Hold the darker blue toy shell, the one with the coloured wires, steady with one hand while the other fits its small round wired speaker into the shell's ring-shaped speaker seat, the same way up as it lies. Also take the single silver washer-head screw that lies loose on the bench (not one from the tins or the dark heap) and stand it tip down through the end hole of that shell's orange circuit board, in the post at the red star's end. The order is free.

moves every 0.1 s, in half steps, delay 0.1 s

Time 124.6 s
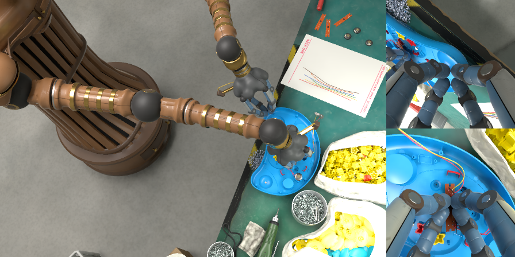C569 R538849351532595505467516407008t500488677i512500677m502515678r485498678e416794380 L515842390542579455433560543010t500515679i515500679m500485679r485500679e460813519

hold
hold
hold
hold
hold
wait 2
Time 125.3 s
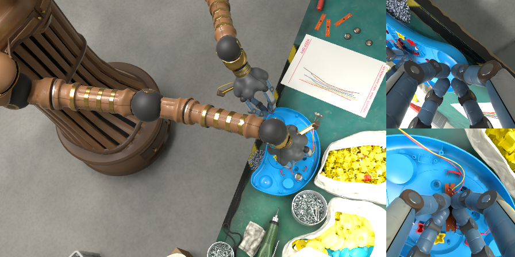C569 R538849351532595505467516407008t500488677i512500677m502515678r485498678e416794380 L515842390542579455433560543010t500515679i515500679m500485679r485500679e460813519

hold
hold
hold
hold
hold
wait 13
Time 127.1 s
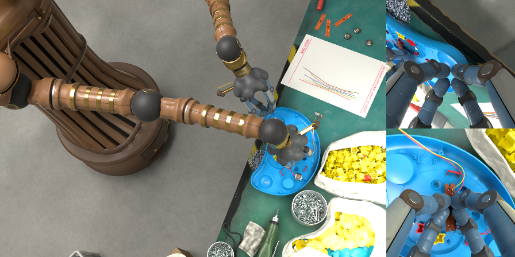C569 R538849351532595505467516407008t500488677i512500677m502515678r485499678e416794380 L515842390542579455433560543010t500515679i515500679m500485679r485500679e460813519

hold
hold
hold
hold
hold
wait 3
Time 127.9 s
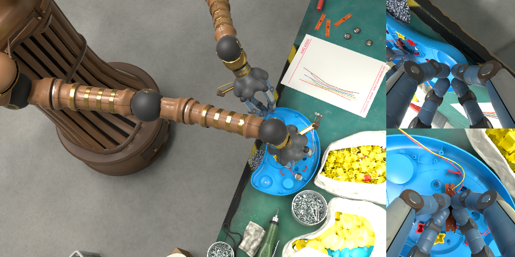C569 R538849351532595505467516407008t500488677i512500677m502515678r485499678e416794380 L515842390542579455433560543010t500515679i515500679m500485679r485500679e460813519

hold
hold
hold
R492498499500494500500
R489498499500488500500
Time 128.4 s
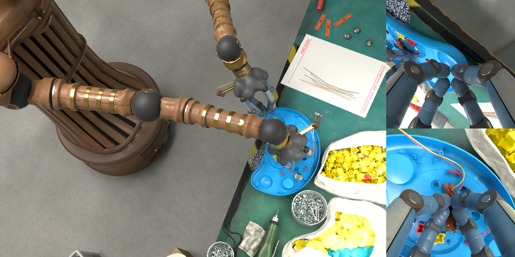C569 R538849351532595505468516407008t500488677i512500677m502515678r486499678e416794380 L515842390542579455433560543010t500515679i515500679m500485679r485500679e460813519

R487498500500486500500
R486498501499484498500
R484498500499480498500
R484498500500478500500
R483498498500476500500
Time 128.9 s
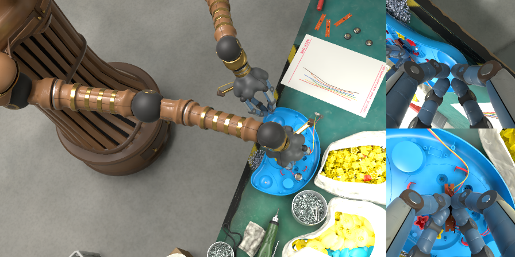C569 R535849351531595509484515402008t500488677i512500677m502515678r486499678e416796380 L515842390542579455433560543010t500515679i515500679m500485679r485500679e460813519

R483498498500474500500
R482498499500474500500
R482498499500474500500
R480500501500472500500
R480498498500470500500
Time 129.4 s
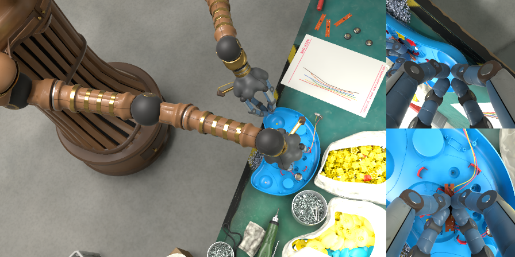C569 R532849351528595516508515401008t500488677i512500677m501515678r486499678e416796377 L515842390542579455433560543010t500515679i515500679m500485679r485500679e460813519

R482498499500472500500
R479496499500472500500
R480496501500472500500
R482498499500472500500
R480498501500474500500
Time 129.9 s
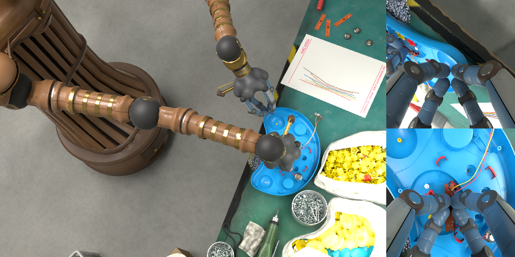C569 R528849351522595523538514408008t500488677i512500677m501515678r486499678e415793372 L515842390542579455433560543010t500515679i515500679m500485679r485500679e460813519

R479498499502474499500
R483498501502476499500
R483496501500478500500
R480496501500480500500
R480496501502484499500
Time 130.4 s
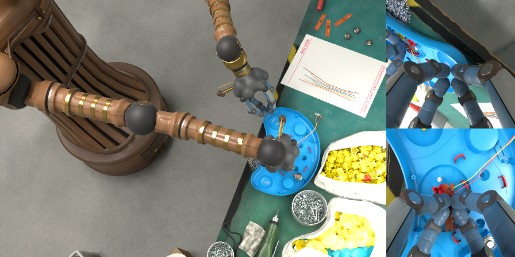C569 R525849351516595527556514418007t500488677i512500677m501515678r486499678e414787366 L515842390542579455433560543010t500515679i515500679m500485679r485500679e460813519

R483498501502490499500
Re499502498
hold
hold
hold
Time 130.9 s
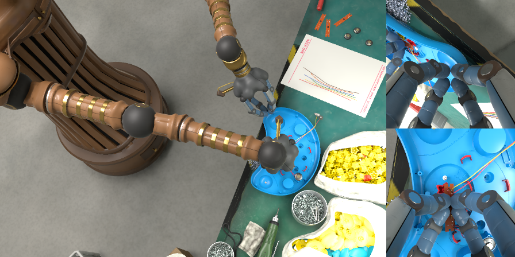C569 R524849350515595529561514422007t500488677i512500677m501514678r486499677e413783363 L515842390542579455433560543010t500515679i515500679m500485679r485500679e460813519

hold
hold
hold
hold
R488494502
R488488502t500498501i502500501m500502501r499500501e500504503
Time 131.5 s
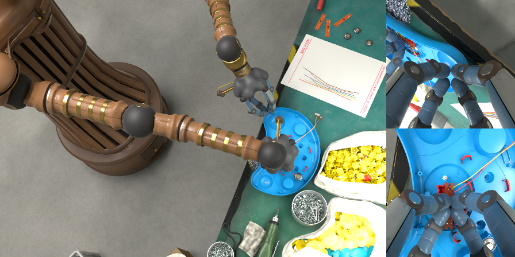C569 R524849350515595529561514422006t500488677i512500677m500513677r487500677e413782362 L515842390542579455433560543010t500515679i515500679m500485679r485500679e460813519

R487480503t500499500i499500500m500499500r501500499e502508509
R487478503t500501500
R483474498t500502499i498500499m500498499r503500499
R478474495i498500499m500498499
R471474490t500498501i502500501m500502501r498500502 L499492493
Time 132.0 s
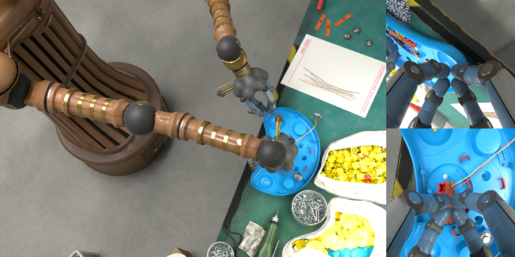C569 R523844350515594529561514422006t500487678i512500677m500513677r487500677e414785366 L515842390542579455433560543010t500515679i515500679m500485679r485500679e460813519

R468472485m500502502 L500486484
R463474479497498500500 L501482476500498503500
R460476478495496497500i501500501 L503480472499494506500t500503500i503500500m500497500r497500500
R461486480490490490500 L504482469499490511500t500508500i508500500m500492500r492500500
R463494483484484487500 L505486471500486516500t500508500i508500500m500491500r491500500
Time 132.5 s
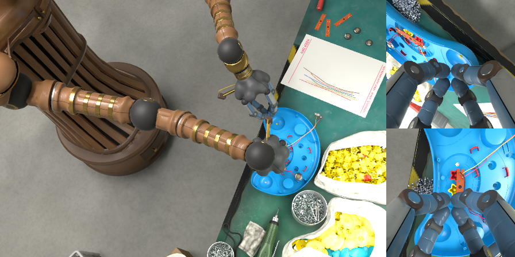C569 R516837345517595527562511422010t500486678i514500678m500515679r485500679e415799374 L516839385541580456430559542011t500515679i515500678m500485679r485500679e461810514

R465500485482480484500 L506492472498480520500
R468502485479478481500 L506496475496478524500
R468506485479476481500 L503496475497478525500t500501500r499500500
R468506485479476481500 L504496476497476525500e502482448
R468504485478478479500 L504496476497476525500
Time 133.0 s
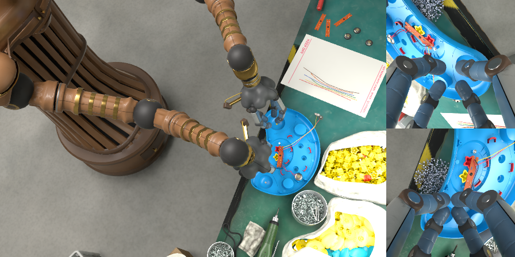C569 R507837341530594515575486436010t500486679i515500679m500515679r485500679e410820383 L517837378531586461414543526028t500523679i523500678m500476679r476500679e462806500

R468504485478478479500 L505496478497476525500
R468506485479478481500 L504496476497478525500
R466506483481478479500 L504498476496478524500
R468504485481478479500 L504498476496476524500
R468504485481480479500 L505496478497476525500
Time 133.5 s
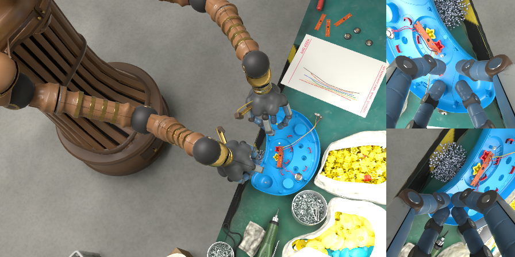C569 R498838335549587504581456461010t500486679i515500679m500515679r485500679e399842385 L519837371516592463402517502028t500524679i523500679m500476679r476500679e461802484

R470504485483482482500 L507496477497476525500
R474504487486484486500e473536501 L507496477497476522500
R483504491488488489500 L505498478497478522500
R489502496494492492500 L504498479497478525500
R493500498498496497500 L504500476496476524500
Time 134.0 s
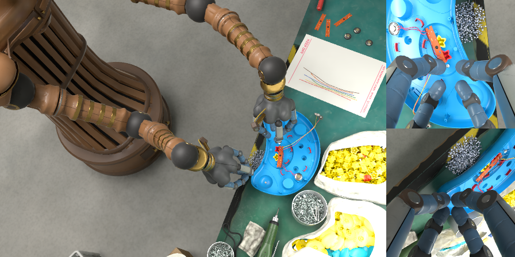C569 R493839332560580500578441479010t500486679i515500679m500515679r485500679e392851385 L520837365502593463402495482028t500524679i523500679m500476679r476500679e459797473

L504504473498476520500
L506514469500478513500
L507520467502478509500
L507522467502478506500
L505522468501482502500
